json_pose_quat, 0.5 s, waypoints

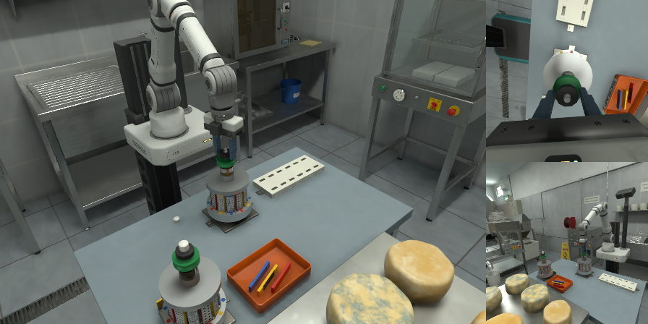R 548 -62 244, -1 0 -100, 97 26 -1, 46. Base. Camera 1273 -574 777, -66 52 -54, 64 77 -4
{"arm": {"position": [0.548, -0.062, 0.244], "rotation": [0.004, -0.610, -0.792, 0.003], "gripper": 0.046}, "base": [0.000, 0.000, 0.000]}

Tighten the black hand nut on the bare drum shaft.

{"arm": {"rotation": [0.003, -0.792, -0.611, 0.005], "gripper": 0.029}}
